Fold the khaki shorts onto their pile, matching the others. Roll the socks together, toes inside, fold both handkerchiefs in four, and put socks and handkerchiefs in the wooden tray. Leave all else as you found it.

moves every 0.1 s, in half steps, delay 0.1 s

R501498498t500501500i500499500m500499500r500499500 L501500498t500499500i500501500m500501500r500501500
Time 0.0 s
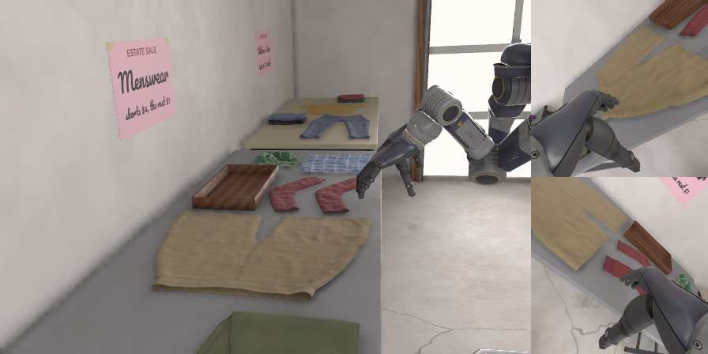C517 R600609622500600500402500518096t515488623i521606624m504606625r487607622l472604602e679609642 L565597526500600500598500482096t515512623i521394624m504394625r487393622l472396602e639592553

R499498494t500504501i500498501r500497500l500498501 L498500496t500496501i500502501r500503500l500502501
R496500492t500516504i500491503m500493501r500494500l500496502 L492500491t500484504i500509503m500507501r500506500l500504502
R488500486t500504501i500496501m500495500r500496500l500497501 L480500483t500496501i500504501m500505500l500503502
R479500477t500503501m500501500r500495500l500496502 L469502475t500494501i500504501m500501500r500505500l500504502
R473502473500502500500t500512501i500495501m500499500 L458504469500502500500t500502499i500501499m500502500l500499500
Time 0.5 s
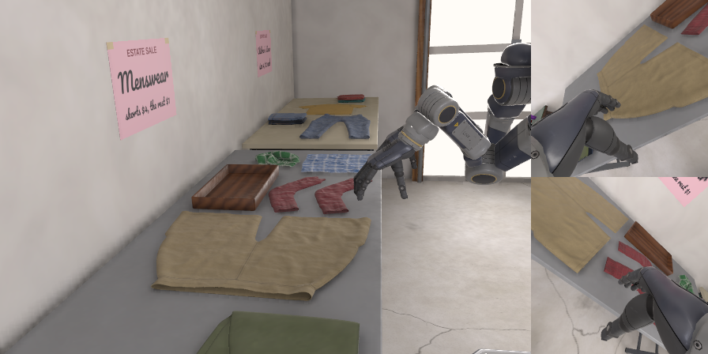C517 R598609620500600500402500518089t515496625i521599626m504601626r488601622l472600604e677609642 L562598523500600500598500482089t515504625i521401626m504399626r488399622l472399604e636591553

R468504469t500502500i500499500r500496500l500497502 L451508466t500493502i500503501m500503500r500504500l500503502
R466504465502502501500t500510501i500493501m500494500 L448512462t500481502i500509502m500507500
R466506465t500493498i500500499m500498500r500496500l500499500 L447514464502502501500t500501499i500502499m500504500r500504500l500502501
R468510466t500496498i500500499m500496500r500495500l501497501 L449518465t500503497i500504498m500504499r500505500l500502501
R468512469500502500500t500496498i500500499m500495500r500495500 L449522465t500510497i500497498m500505500r500505500l500502501e461490482
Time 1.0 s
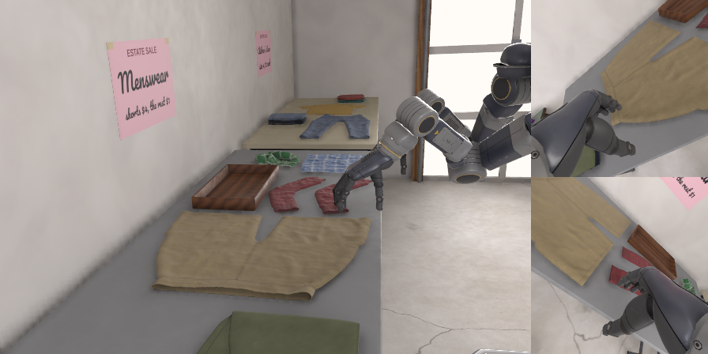C517 R589611611500600500402500520079t515502626i521595626m504598626r488595622l472597606e665607643 L547601514501600500598499480074t515495626i521408627m504405626r488405622l472402606e623589548

R468514469t500501499i500498499m500491499r500495500l500495502 L451524466499502502500t500501499i500502500m500505500r500505500l501507503
R468516469499502502500t500504500i500496500m500495500r500496500l500495502 L451526469t500496500i500505500m500505500r500504500l501504502
R467518471499502502500t500505500i500496500m500495500r500495500l500494502e472496494 L453530470i500504500m500505500r500505500l500504502
R469520472t500505500i500494500m500495500r500496500l500495501e472494494 L454532471502502501500t500495500i500503500m500505500r500504500l500505501
R470522473500502500500t500504500m500495500r500495500l500495501e474498491 L455534474t500496500i500504500m500505500r500505500l500505501
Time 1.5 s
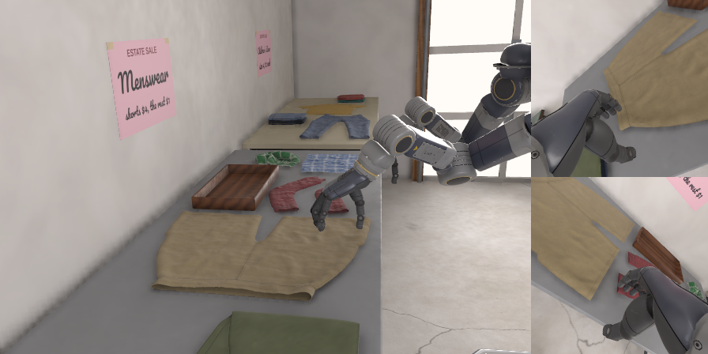C517 R579616603500600500402500522071t515504625i521590626m504589625r488587622l472589609e656606641 L533609506501600500598499478069t515495625i521411626m504412625r488413621l472409609e613587542

R470526473t500505500i500495500m500495500r500495500l500496500e478500486 L453538476499502502500t500496500i500505500m500505500r500505500l500505500
R472528474502502501500t500504500i500495500m500495500r500495500l500495500e481500486 L455540477t500496500m500505500r500505500l500505500
R473530475t500504500i500495500m500495500r500496500l500496500e484502488 L457542478t500496500i500504500m500505500r500504500l500504500
R475534479499502502500t500504500i500495500m500495500r500496500l500496500e489504487 L460546483t500496500i500504500m500505500r500504500l500504500
R479536485t500504500i500495500m500496500l500498500 L465550487t500496500i500505500
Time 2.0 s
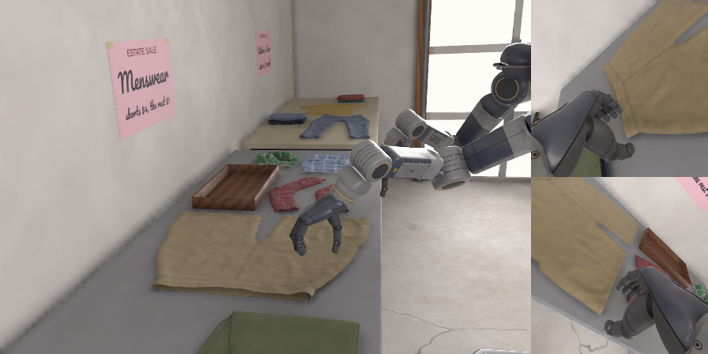C517 R571624596500600500403500523056t515510624i521582625m504581625r488580622l472582609e649606638 L520621499501600500597499477056t515489625i521418626m504420625r488420622l473418609e606587534

R485536487t500504500i500496500 L473550490t500496500i500504500
R490534490i500498500 L479546492i500502500m500501500
R493526492t501511499i500494499m500496499 L486536495t500490498i500505499m500503499
R495516496t500501500i500499500m500499500 L492522497t500499500i500501500m499500500
R498508499t500499500m500501500 L497510498t500501500m500499500
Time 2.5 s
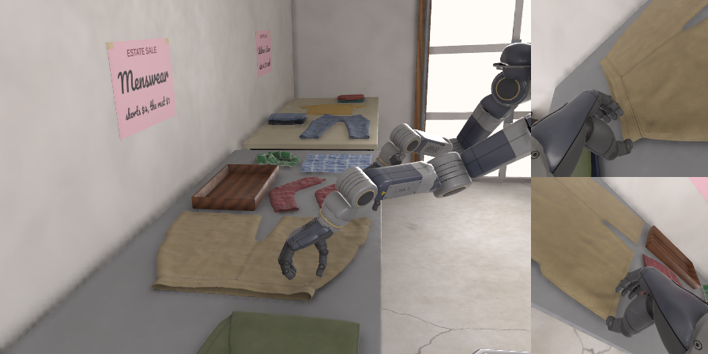C517 R566633593500600500403500524041t516520624i521575625m504576625r488578622l472580609e650608635 L513633497500600500597500477041t515481624i521424625m504424625r488422622l472420609e603590527

R501502498
Rt500499500i500501500m500501500 L503498500500502500500t500501500
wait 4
R503498500
L503498500
hold
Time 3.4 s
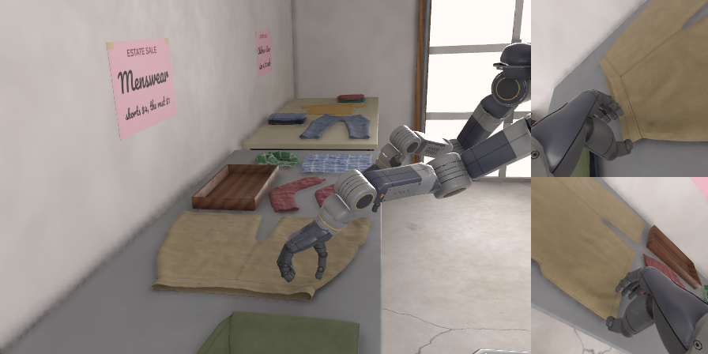C517 R566634593500600500403500524046t515516624i521577625m504578625r488578622l472580609e650608635 L513634497500600500597500476046t515484624i521423626m504423625r488422622l472420609e603590527

hold
R503502500 L503502500
R503506500 L503506500
R503514500 L502514501
R503520500 L502520501
R502522501 L503522500
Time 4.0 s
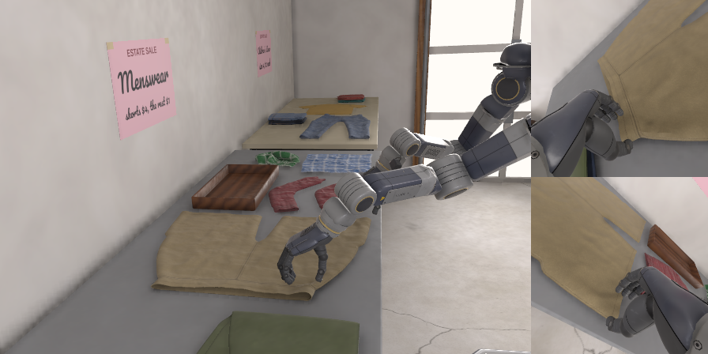C517 R567636593500600500403500524046t515516624i521577625m504578625r488578622l472580609e651609634 L513636497501600500597499476046t515484624i521423626m504423625r488422622l472420609e603590527

R502524501 L503522500e503504500
R503524500 L504524501e502504501
R501522498 L503522502
R503516500e503498502 L502516501
R503508500 L501508498
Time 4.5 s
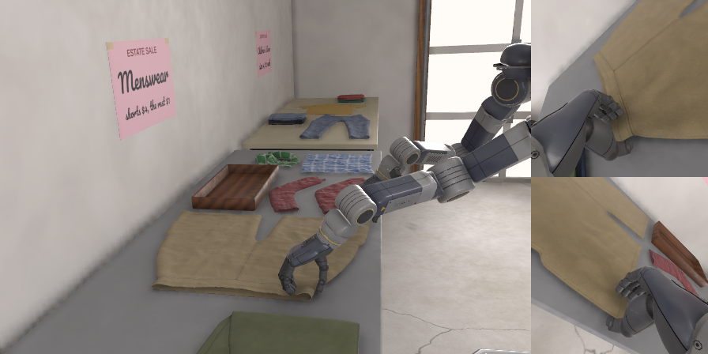C517 R567643593500600500403500524046t515516624i521577625m504578625r488578622l472580609e654611633 L513643498501600500597499476046t515484624i521423626m504423625r488422622l472420609e604592527

hold
R503502500 L503500500
hold
hold
L503500500
R501502498 L503502500
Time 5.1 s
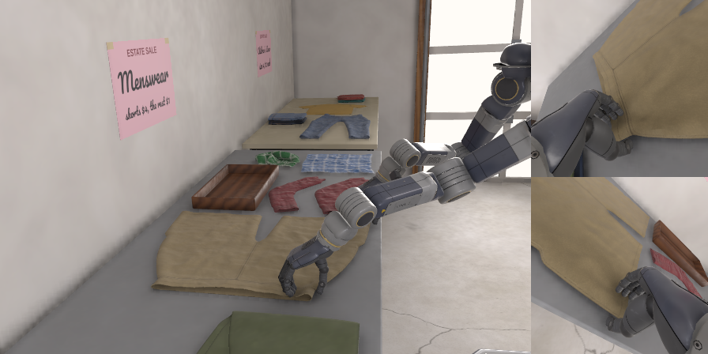C517 R567644593500600500403500524046t515516624i521577625m504578625r488578622l472580609e654611633 L513644498500600500597500476046t515484624i521423626m504423625r488422622l472420609e605593526

R501504498 L502504501
L500504500
R502502501
hold
L503504500
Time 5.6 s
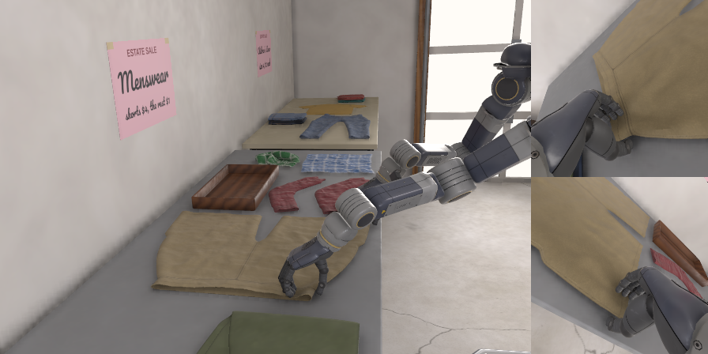C517 R567644593500600500403500524046t515516624i521577625m504577625r488578622l472580609e655611633 L513644498500600500597500476046t515484624i521423625m504423625r488422622l472420609e605593526

hold
Lm499499501
hold
R501504498i500501500
L503506500
R503506500 L501508498
Rm499500501
L503508500
Ri500501501 Li501499499
hold
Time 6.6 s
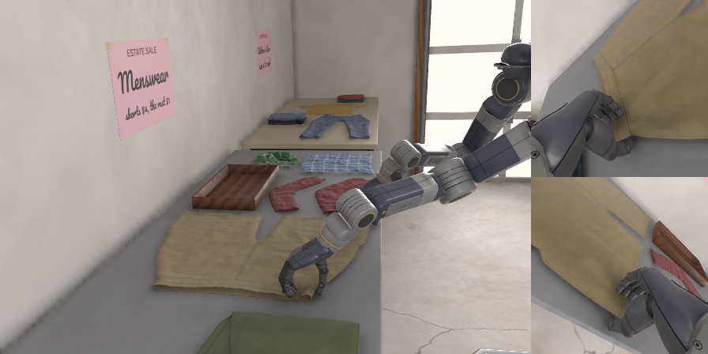C517 R567644593499600500403499524046t515516624i521577626m504577625r488578622l472580609e655611633 L513644498499600500597501476046t515484624i521423625m504423625r488422622l472420609e605593526

Rm500500501 Li501498500m500498501
Rt500502500i500499500m500499500r500494500l500494500 Lt500498500i500499501m500500501r500505500l500505500
R502506501t500507499i500496499m500498499r500493500l500493500 Lt500492499i500503500m500502500r500506500l500506500
R502504501t500502500i500498500m500499500r500496500l500496500 L503504500t500497500i500503500m500503500r500503500l500502500
Rt500510499i500493499m500497500r500497500l500497500 Lt501492499i500504500r500503500l500503500
R503502500t500500501i500499500m500500501r500501500l500501500 L504502498t501484497i500509499m500506499r500503500l500503500
Rt500509499i500494499m500498500r500498500l500498500 Lt502478494i499512498m500507498
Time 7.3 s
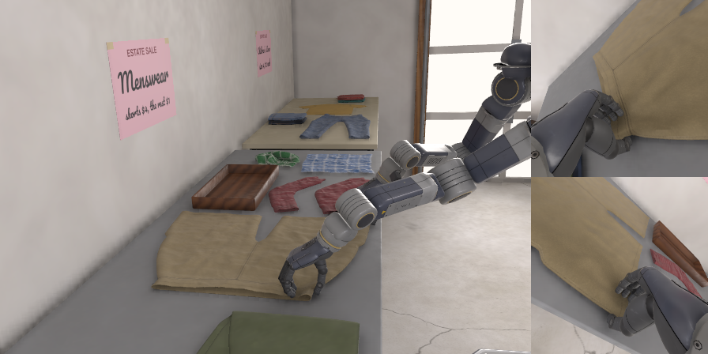C517 R566644593499600500403499524039t515522624i521575625m504575625r488572622l472574609e655611633 L513644498499600500597501476038t515478624i521425625m504425625r488427622l472425609e605593526

Rt501518495i500488498m500494499r500497500l500497500 Lt501481495i499512498m500507499r500504500l500503500
Rt502524492i500485497m500492498r500496500 Lt500492498m500506500r500505500l500505500
Rt502516495m500493499r500496500l500496500 Lt499501501i500503500r500505500l500505500
Rt500503500i500495499r500496500l500496500 Lt499505503i500500501r500504500l500505500
Rt499496503i500499501m500498501r500495500l500495500 Lt499506503i500499501r500502500l500502500
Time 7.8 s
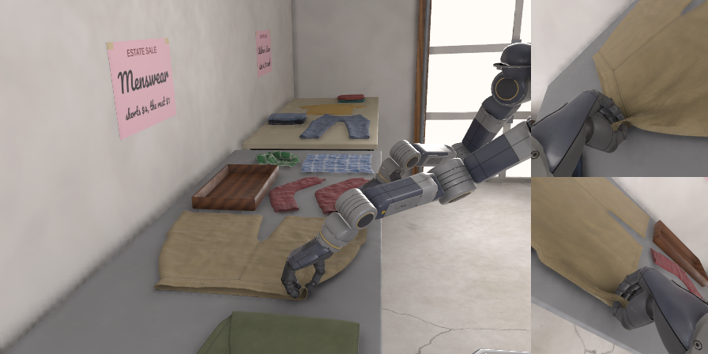C517 R567644593500600500403500524004t517545618i521561623m504567624r488567622l472569609e655611633 L513644498500600500597500476009t517460620i520437623m504434624r488435622l472432609e605593526

Rt499493503i500500501 Lt499508502i501498501m500500501r500499500l500499500
Rt499494503r500497500l501497500 Lt499509502i501496501m500499501r500497500l500497500
Rt499495502i500501501r500497500l501497500 Li500498501m500501501r500499500l500499500
Lt499500501i500498501m500499501r500504500l500504500
Rt500498501l500498500 Lt500491499i500501500m500501500
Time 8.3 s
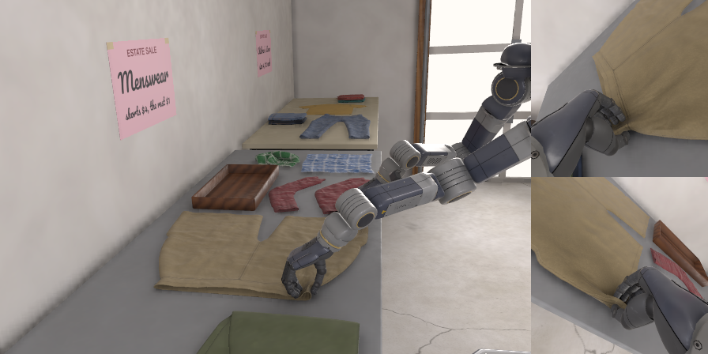C517 R567644593500600500403500524012t515537622i521561624m504566624r488562622l473564609e655611633 L513644498500600500597500476021t516471624i521436624m504434625r488434622l472432609e605593526

Rt500497501r500499500 Lt501485496i500504499m500503499
Rt500498500m500498500 Lt501487496i500505499r500502500
Rt500504499i500499500m500497500r500499500 Lt501490497i500506499m500504499l500501500
Rt501508498i500497499m500496500 Lt500492497m500504499
Rt502516495i500493498m500494499 Lt501487494i499509497m500506498r500502500l500502500
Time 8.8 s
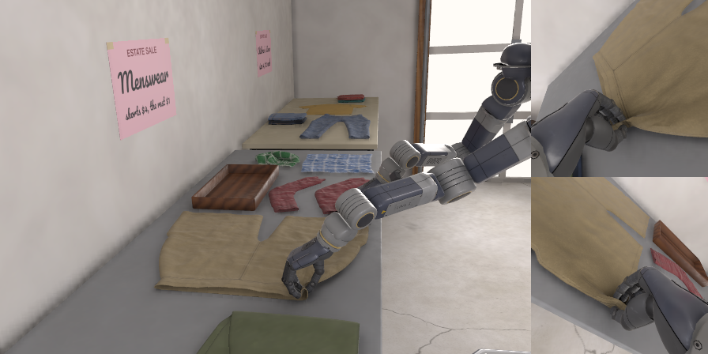C517 R566644593500600500403500524011t515536623i521560624m504565625r488560622l473562609e655611633 L513644498500600500597500476003t517457621i521440624m504437624r488439622l472437609e605593526

Rt503522491i499488496m500492498r500499500l500499500 Lt501486494i499510497
Rt503522489i499487495m500491497r500498500l500498500 Lt502483491i499513495m500506498l501502500
Rt503522488i499485494m500492497r500498500l500497500 Lt502480490i500515494m500506498r500501500
Rt503523488i500484494m501492497r500498500 Lt503476486i500518493m501507498r500502500l500502500
Rt503525486i500482493m501492497r500498500l500498500 Lt504473484i499520492m501508497
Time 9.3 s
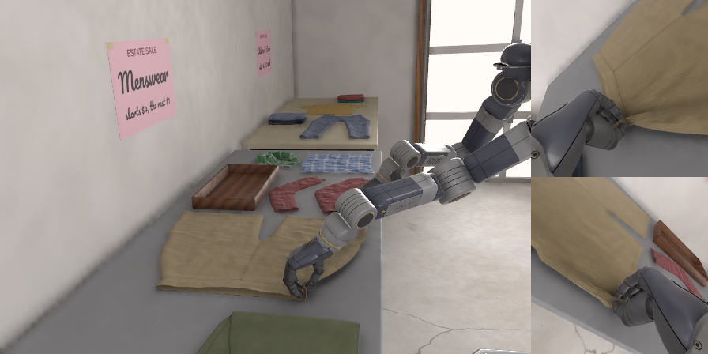C517 R567644593500600500403500524000t516544621i520559624m504560624r488558622l472560609e655611633 L513644498500600500597500476000t517454620i521440624m504441623r488441622l473439609e605593526

Rt504529483i500479492m501491497 Lt504471482i498522491m501509497r500502500l500502500
Rt504530481i499478491m500490496r500498500l500498500
Rt505531480i495478490m500489495r500498500l500498500 Lt506471482i502524490m500509497r500501500
Rm500488495r500498500l500498500 Lt507470481i504525490m500509496r500502500l500501500
Rt509530481i500477489 Ll500502500
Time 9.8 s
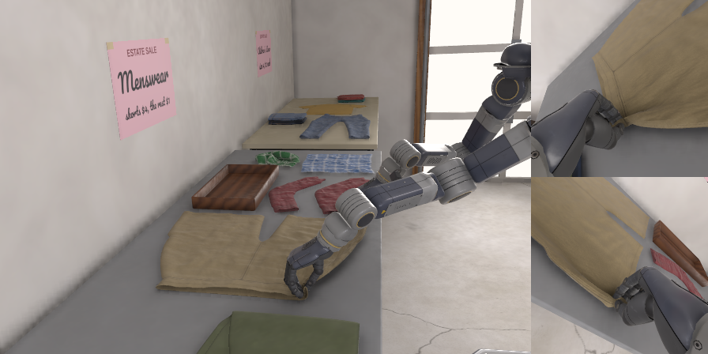C517 R567644593500600500403500524000t512548620i520557625m504559624r488555622l472557609e655611633 L513644498500600500597500476000t513453620i515439625m504442624r488443622l472442609e605593526

Rr500499500l500499500 Lt508469480i504526489m501510495
Rr500499500 Lm501510496
Rt508530480i499476489m501487495l500499500
Lr500501500
Rt508531480r500499500 Lm500511495
Rl500499500 Ll500501500
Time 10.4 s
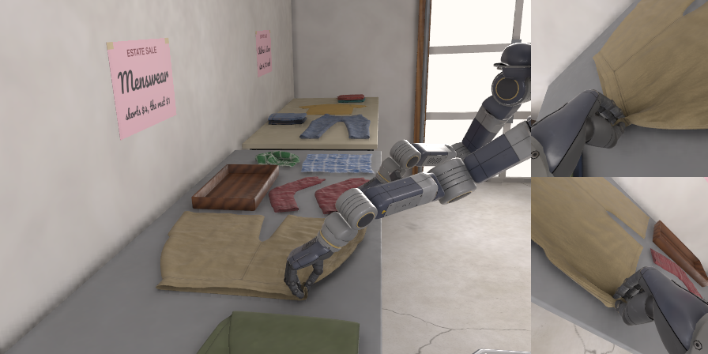C517 R567644593500600500403500524000t512548620i520557625m504558625r488553622l472555609e654611633 L513644498500600500597500476000t516452620i521439625m504442624r488446622l472443609e605593526

Ri499476488r500499500
Rt509532479
Rm500487494 Li499526488
Rr500499500
hold
Rm502487494
R501500498 L501500498
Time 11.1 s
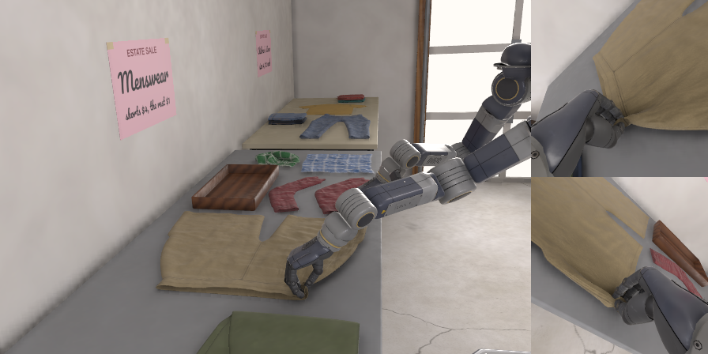C517 R567644593499600500403500524000t514548620i523557625m503558625r488552622l472554609e655611633 L513644498500600500597500476000t515451620i519439625m503443624r488446622l472444609e605593526

R501496498 L501496498
R503486500i497476488 L501486498
R503474500 L502476497
R507468498 L507468498
R512464497i498475488 L512464497
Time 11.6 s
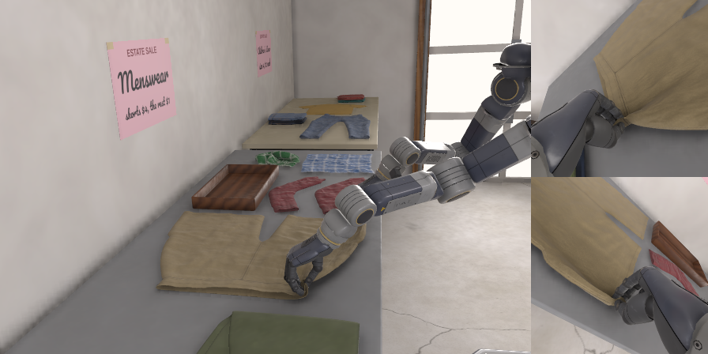C517 R567641593500600500403500524000t513548620i521557625m505558625r488552622l472554609e653611633 L513642498501600500597499476000t515451620i519439625m503443624r488446622l472444609e604592526

R521468495 L522470494
R529478494 L530480493
R538486493l500499500e513504502 L537488490e515506513
R539488491 L540490490
R540490490 L539492491
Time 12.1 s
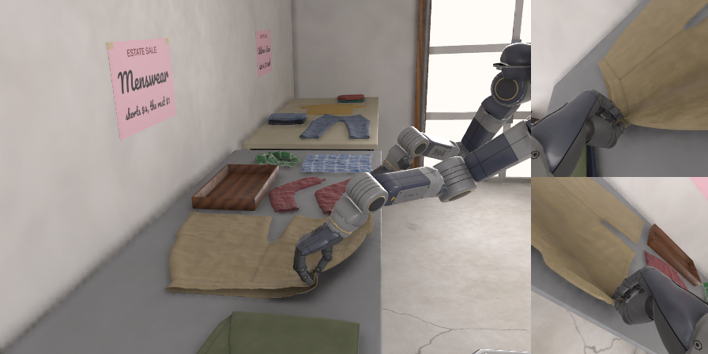C517 R574634591500600500403500524000t513548620i522557625m505558625r488552622l472554609e656611634 L521635496500600500597500476000t514451620i519439625m503443624r488446622l472444609e608594530

R540494490 L539496491
R539496491 L540496490
R540496492 L540496490
R542496491 L540498490
R540496490e522506497 L539498491e517508507
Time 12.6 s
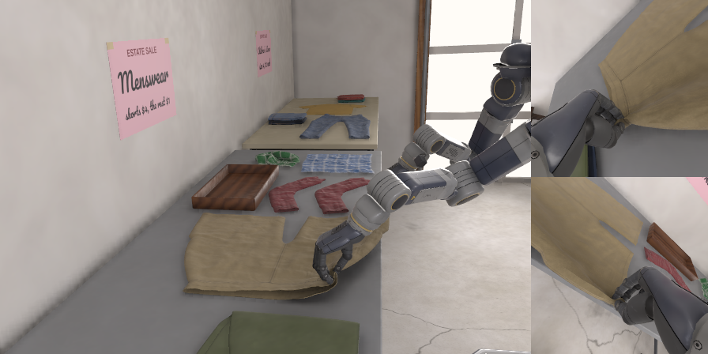C517 R583632589500600500403500524000t513548620i522557625m505558625r488552622l472553609e662614632 L530634494500600500597500476000t514451620i519439625m503443624r488446622l472444609e613597532

R540498490 L540498490
R542500491 L539498491
R542500491 L540500490
R539500491 L540498490
R539500491m500487494 L540500490
